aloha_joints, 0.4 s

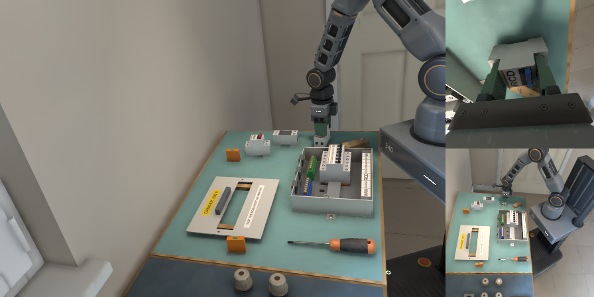R joints 59 36 121 0 23 -21, 253 -325 59, 0 0 -100, -61 -79 0, 46. Torso joints 547. Base. Camera 739 797 703, -10 -87 -49, -97 20 -16
[1.035, 0.631, 2.111, -0.004, 0.398, -0.372, 0.49, 0.547, 0.000, 0.000, 0.000]

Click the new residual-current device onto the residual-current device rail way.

[1.033, 0.579, 2.126, -0.004, 0.435, -0.371, 0.37, 0.548, 0.000, 0.000, 0.000]
